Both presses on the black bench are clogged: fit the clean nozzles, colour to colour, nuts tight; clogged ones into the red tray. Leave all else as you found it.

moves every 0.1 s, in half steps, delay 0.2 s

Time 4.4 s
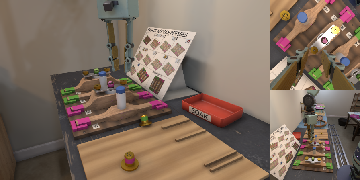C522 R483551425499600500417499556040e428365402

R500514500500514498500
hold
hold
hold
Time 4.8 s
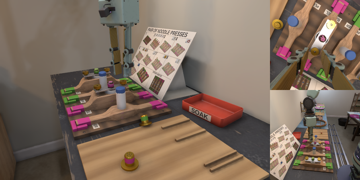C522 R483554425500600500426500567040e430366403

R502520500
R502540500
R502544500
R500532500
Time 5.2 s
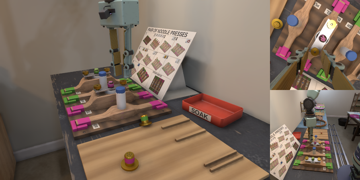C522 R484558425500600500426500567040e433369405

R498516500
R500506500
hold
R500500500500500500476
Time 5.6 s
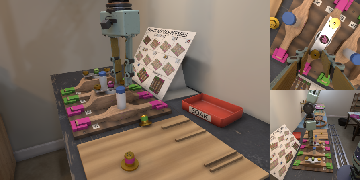C522 R483563425500600500426500567040e436372406

hold
hold
hold
hold
hold
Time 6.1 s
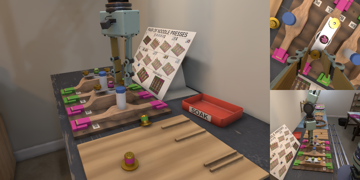C522 R483563425500600500426500567040e436372406

hold
hold
hold
hold
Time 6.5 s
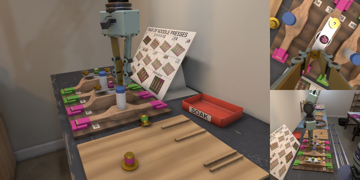C522 R484563425500600500426500567025e436372406

R500500500500474500500
R500500500500446500500
R500500500500432500500
R500500500500426500500
R500500500500422500500
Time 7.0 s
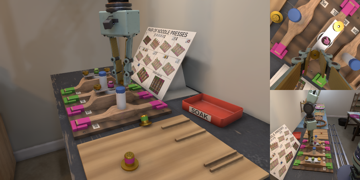C522 R483563425500600500411500545025e436372406

R500500500500422500500
R500500500500424500500
R500500500500424500500
R500500500500422500500
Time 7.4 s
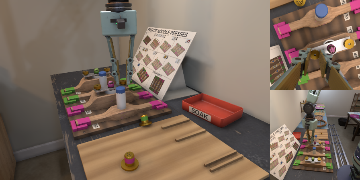C522 R483563425500600500401500487025e436372406

R500500498500422500500
R502500498500424500500
R502500500500424500500
R500500500500422500500
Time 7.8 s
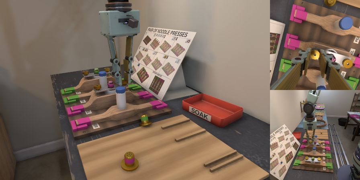C522 R483563425500600500426500433025e436372406

R500500500500422500500
R500500500500424500500
R500500500500422500500
R500500500500422500500
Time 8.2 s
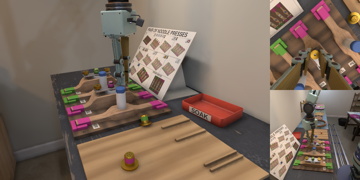C522 R483563425500600500476500403025e436372406

R500500500500424500500
R500500500500424500500
R500500500500422500500
R500500500500422500500
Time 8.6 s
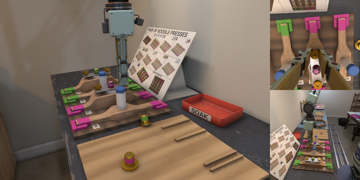C522 R483563425500600500535500406025e436372406

R500500500500424500500
R500500500500424500500
R500500500500422500500
R500500500500422500500
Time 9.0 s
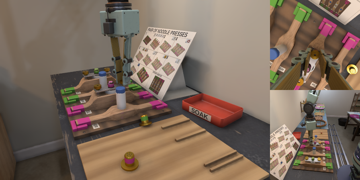C522 R483563425500600500582500443025e436372406

R500500500500424500500
R500500500500424500500
R500500500500422500500
R500500500500422500500
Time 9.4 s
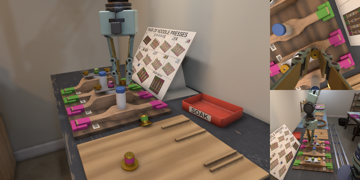C522 R484563425500600500600500499025e436372406

R500500500500424500500
R500500500500424500500
R500500500500422500500
R500500500500422500500
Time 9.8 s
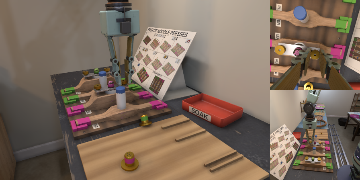C522 R484563425500600500583500555025e436372406

R498500500500422500500
R498500500500422500500
R500500500500426500500
R500500500500434500500
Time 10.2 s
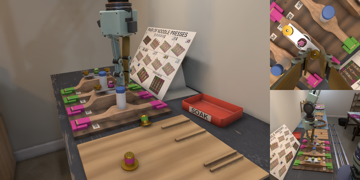C522 R484563425500600500537500593025e436372406

R500500500500450500510
R500500500500476500500
R500500500500494500500
hold
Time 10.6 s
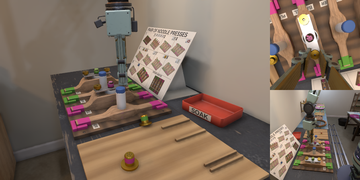C522 R484563425500600500493500600026e436372406

R500500500500514500500
R500500500500538500500
R500500500500558500500
R500500500500570500500
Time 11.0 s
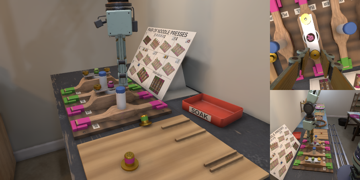C522 R484563425500600500501500600035e436372406

R500500500500576500500
R500500500500578500500
R500500500500578500500
R500500500500578500500
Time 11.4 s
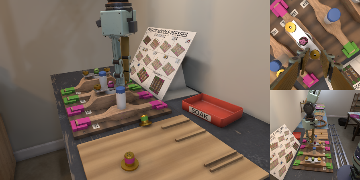C522 R484563425500600500553500585035e436372406

R500500500500578500500
R500500500500578500500
R500500500500578500500
R500500500500578500500
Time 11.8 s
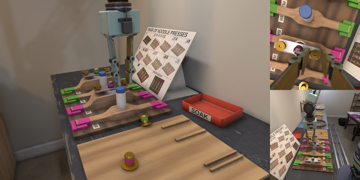C522 R484563425500600500592500540035e436372406

R500500500500578500500
R500500500500578500500
R500500500500576500500
R500500500500576500500
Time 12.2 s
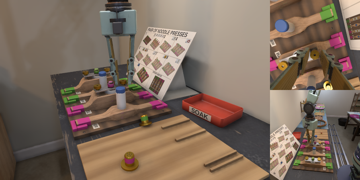C522 R484563425500600500598500480035e436372406

R500500500500578500500
R500500500500578500500
R500500500502576500500
R500500500502578500500
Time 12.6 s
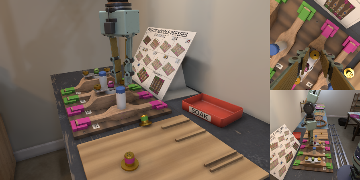C522 R484563425500600500569499428035e436372406

R500500500500580500500
R500500500500578500500
R500500500500578500500
R500500500500578500500
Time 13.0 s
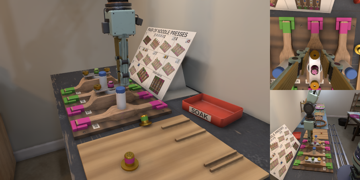C522 R484563425500600500516500401035e436372406

R500500500500576500500
R500500500500576500500
R500500500500578500500
R500500500500576500500
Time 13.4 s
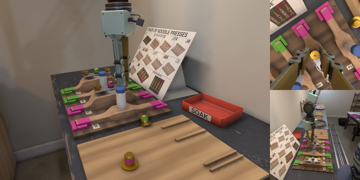C522 R484563425500600500457500410035e436372406

R500500500502576500500
R500500500502578500500
R500500500500580500500
R500500500500580500500
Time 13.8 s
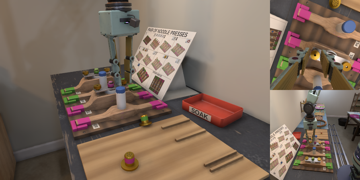C522 R484563425500600500414500450035e436372406

R500500500500578500500
R500500500500576500500
R500500500500576500500
R500500500500576500500
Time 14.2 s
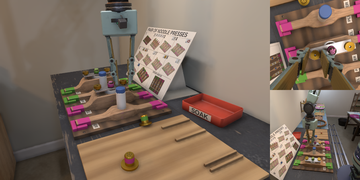C522 R484563425500600500400500509035e436372406

R500500500500570500500
R500500500500558500500
R500500500500532500500
hold
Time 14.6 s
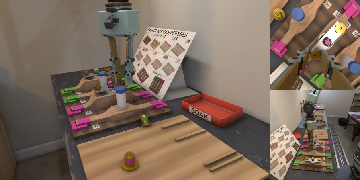C522 R484563425500600500420500560035e436372406

hold
R500500500500498500481
R500500500500500500500
hold
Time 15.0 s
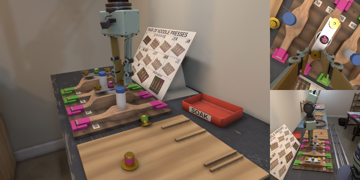C522 R484563425500600500425500567035e436372406

hold
hold
hold
hold
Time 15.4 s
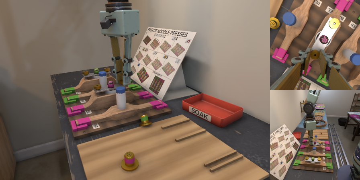C522 R483563425500600500426500567025e436372406

hold
R500500500500472500500
R500500500500446500500
R500500500500432500500
R500500500500426500500
R500500500500424500500
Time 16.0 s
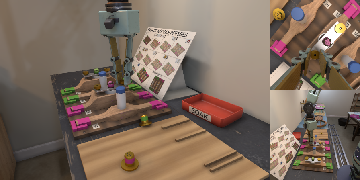C522 R483563425500600500407500538025e436372406

R500500500500424500500
R500500500500422500500
R500500500500422500500
R500500500500422500500
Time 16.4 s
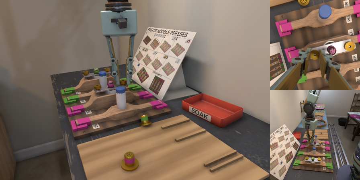C522 R483563425500600500402500479025e436372406

R500500500500420500500
R500500500500420500500
R500500500500422500500
R500500500500424500500
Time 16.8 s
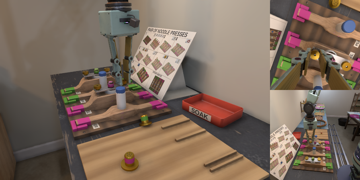C522 R483563425500600500432500426025e436372406

R500500500500424500500
R500500500500422500500
R500500500500422500500
R500500500500424500500
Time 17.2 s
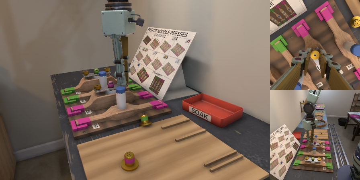C522 R483563425500600500486500401025e436372406

R500500500500424500500
R500500500500422500500
R500500500500420500500
R500500500500420500500
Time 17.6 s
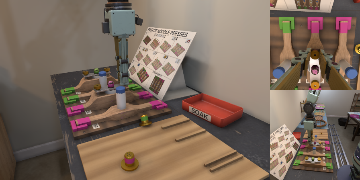C522 R483563425500600500544500410025e436372406

R500500500500422500500
R500500500500422500500
R500500500500422500500
R500500500500424500500
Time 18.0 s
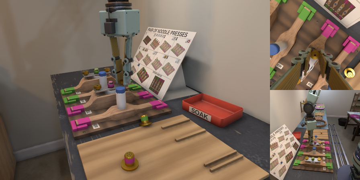C522 R483562425500600500588500452025e436372406

R500500500500424500500
R500500500500422500500
R500500500500422500500
R500500500500422500500
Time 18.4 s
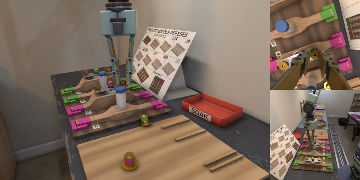C522 R483562425500600500600500510025e436372406

R500500500500422500500
R500500500500420500500
R500500500500422500500
R500500500500422500500
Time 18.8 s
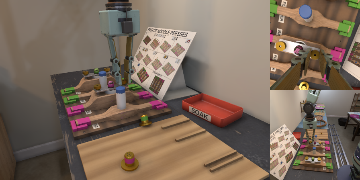C522 R483562425500600500576500565025e436372406

R500500500500422500500
R500500500500424500500
R500500500500428500500
R500500500500436500510
